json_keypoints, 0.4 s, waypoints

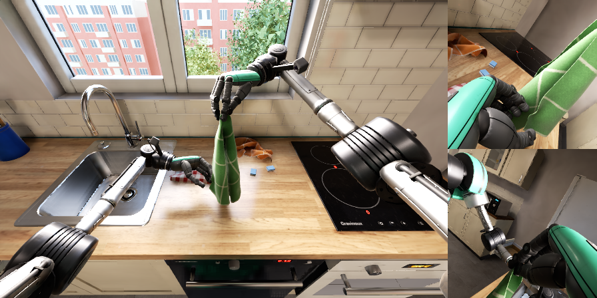R 463 2 534, -47 38 -79, -35 75 57, 0, tips 16 46 125, 28 50 125, 3 49 127, -13 47 122, -27 49 110. L 462 58 291, -69 -64 -34, -68 73 1, 26, tips 15 -26 124, 21 -68 126, 4 -68 125, -12 -68 122, -28 -70 109. Base. Head 0 39. Camera 88 0 733, 77 0 -63, 0 -100 0
{"right": {"points": [519.0, -44.3, 629.1, 466.0, -5.8, 528.0, 459.0, 9.2, 539.4], "thumb": [15.5, 46.4, 124.5], "index": [27.7, 49.6, 125.5], "middle": [3.5, 49.2, 127.0], "ring": [-12.9, 47.1, 121.9], "little": [-27.1, 49.2, 109.6]}, "left": {"points": [544.2, 135.4, 330.8, 445.8, 75.3, 290.6, 477.3, 41.6, 290.4], "thumb": [14.7, -26.4, 124.4], "index": [20.8, -67.5, 125.5], "middle": [3.7, -67.6, 125.0], "ring": [-12.4, -68.3, 122.0], "little": [-27.6, -70.0, 109.3]}, "base": [0.0, 0.0, 0.000], "head": [0.001, 0.680]}

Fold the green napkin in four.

{"right": {"points": [518.7, -44.6, 629.2, 466.0, -5.7, 528.2, 459.1, 9.3, 539.5], "thumb": [18.0, 70.0, 114.5], "index": [19.8, 36.0, 120.1], "middle": [4.7, 39.9, 122.0], "little": [-27.0, 49.1, 109.6]}, "left": {"points": [526.2, 119.5, 322.7, 427.6, 59.4, 282.6, 459.4, 25.4, 282.4], "thumb": [14.6, -26.1, 124.8], "index": [20.8, -67.6, 125.5], "middle": [3.7, -67.7, 125.1], "ring": [-12.4, -68.2, 122.0], "little": [-27.5, -69.4, 109.3]}, "base": [-0.1, 0.0, 0.000], "head": [0.003, 0.681]}
